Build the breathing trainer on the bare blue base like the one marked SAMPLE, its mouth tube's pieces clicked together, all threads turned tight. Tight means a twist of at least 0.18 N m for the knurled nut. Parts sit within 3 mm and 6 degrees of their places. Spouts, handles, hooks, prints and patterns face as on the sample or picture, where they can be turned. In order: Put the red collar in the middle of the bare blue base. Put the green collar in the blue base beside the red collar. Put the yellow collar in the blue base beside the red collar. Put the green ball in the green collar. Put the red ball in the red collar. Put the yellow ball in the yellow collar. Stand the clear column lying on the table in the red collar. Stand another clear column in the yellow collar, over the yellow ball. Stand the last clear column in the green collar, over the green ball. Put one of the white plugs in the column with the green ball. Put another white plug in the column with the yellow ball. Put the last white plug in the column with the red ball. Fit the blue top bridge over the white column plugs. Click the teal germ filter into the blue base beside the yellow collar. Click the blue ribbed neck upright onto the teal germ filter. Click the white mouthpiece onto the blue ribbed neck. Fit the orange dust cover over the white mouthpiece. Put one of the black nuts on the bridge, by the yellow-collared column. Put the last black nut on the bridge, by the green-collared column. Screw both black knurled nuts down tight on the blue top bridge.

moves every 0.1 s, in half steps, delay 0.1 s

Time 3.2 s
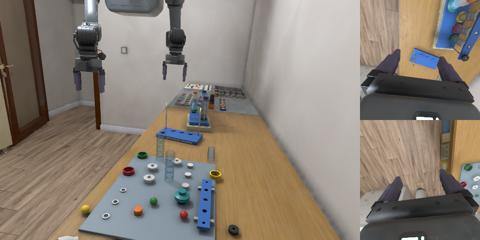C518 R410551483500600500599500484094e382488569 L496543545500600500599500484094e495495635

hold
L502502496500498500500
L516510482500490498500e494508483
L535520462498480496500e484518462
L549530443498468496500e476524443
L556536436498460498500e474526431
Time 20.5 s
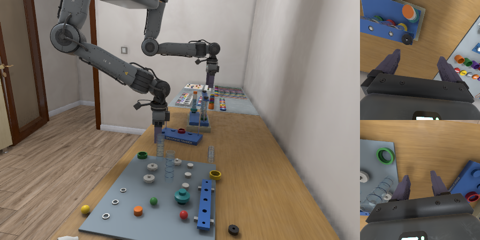C518 R481595462500600500492500600052e401499456 L550555589500600500497500600094e460503585

R454504422500516500500
R465510438500512500500
R478518461498508500500
R490518483
R496510496
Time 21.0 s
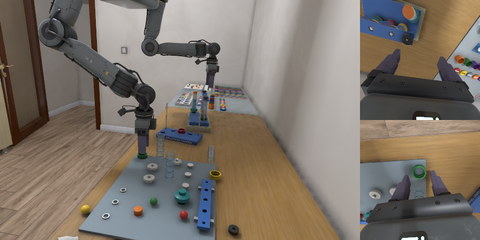C518 R471598446500600500504500600052e396497455 L550555589500600500497500600094e460503585

hold
hold
R500512504
R499522506
R502524504
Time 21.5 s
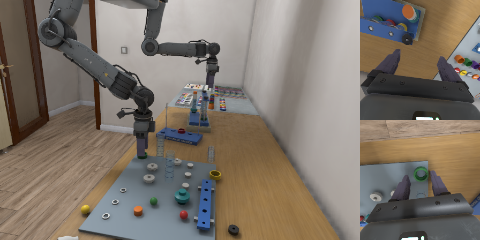C518 R471601446500600500504500600052e397497454 L550555589500600500497500600094e460503585

R502522500
R500512500
hold
hold
hold
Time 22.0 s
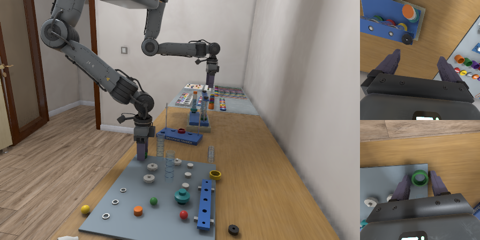C518 R471604447500600500504500600052e399498454 L550555589500600500497500600094e460503585

R500500500500500500494
hold
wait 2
R500500500500500500494
hold
R500500500500500500494
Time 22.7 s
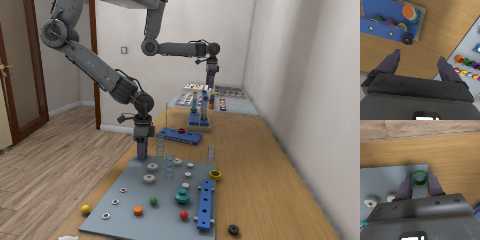C518 R471604447500600500504500600040e399498454 L550555589500600500497500600094e460503585

hold
R500496500
R500480502
R501462506500498500494
R501448522502486500500
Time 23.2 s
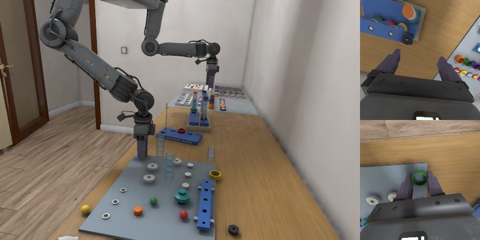C518 R471600447500600500503500600038e396497454 L550555589500600500497500600094e460503585

R502446538502474500500
R501464548500468500500
R502484553500464500500
R502494555500462500500
R504498555500464500500
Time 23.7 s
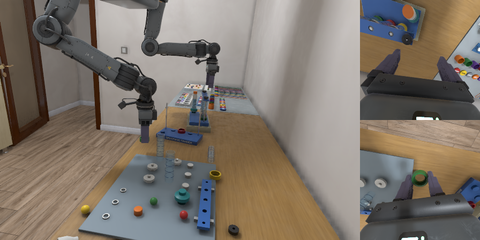C518 R472591460500600500473500596038e394495451 L550555589500600500497500600094e460503585

R504500553500464500500
R506500551500464500500
R508500549502464500500
R511502548502464500500
R513502546500464500500
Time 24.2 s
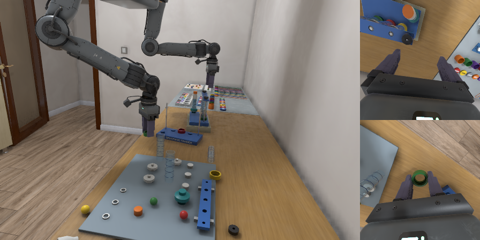C518 R473591473500600500444500583038e398496448 L550555589500600500497500600094e460503585

R513500544500462500500
R517498542500462500500
R520500540500464500500
R522500539500464500500
R524500537500464500500
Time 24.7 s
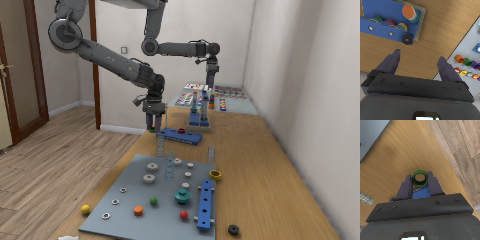C518 R478592486500600500416500555038e409498445 L550555589500600500497500600094e460503585

R528500535500464500500
R530500534500464500500
R533498530502464500500
R533500528502464502500
R535500528500464500500
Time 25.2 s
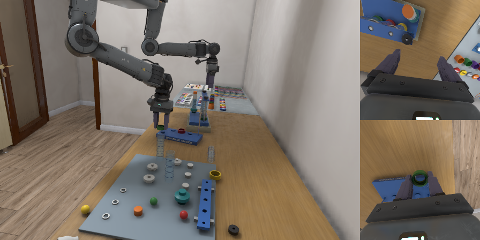C518 R486592494500600500403500526038e419500447 L550555589500600500497500600094e460503585

R539500527500464500500
R540500523500462500500
R544498521500462500500
R546498519500464500500
R548500518500464500500
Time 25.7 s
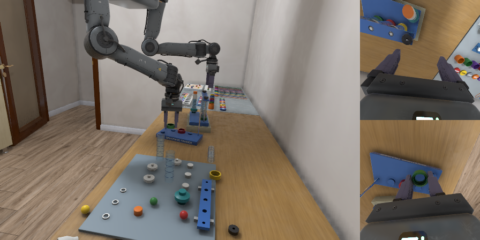C518 R497592501500600500401500490038e434501451 L550555589500600500497500600094e460503585

R549500516500464500500
R551500514500464500500
R553500514500464500500
R553500512500464500500
R551504512500464500500
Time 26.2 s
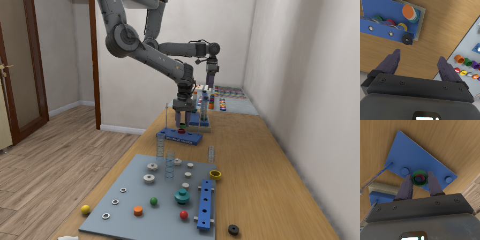C518 R513592506500600500412500453038e455497457 L550555589500600500497500600094e460503585

R547512511500468500500
R533524510500478500500
R518532504500488500500
R506522501
hold
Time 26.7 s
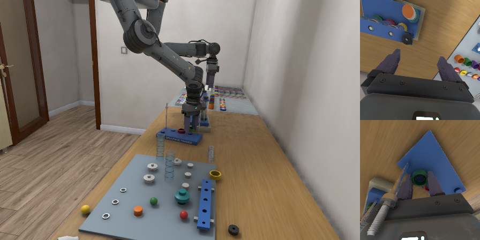C518 R521598508499600500422499437038e466493463 L550555589500600500497500600094e460503585

hold
R500508500500500498500
R500516500
R500514500
R500510498
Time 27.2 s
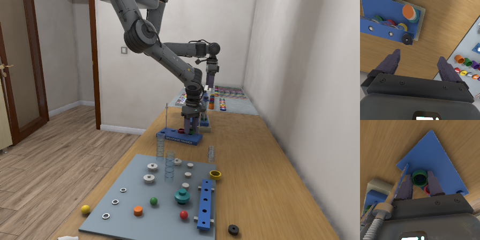C518 R521600508500600500422500437038e466493464 L550555589500600500497500600094e460503585

R500510500
R498508500
R500504500
R500502500
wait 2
R500502500500500500510
R500502500500500500509
hold
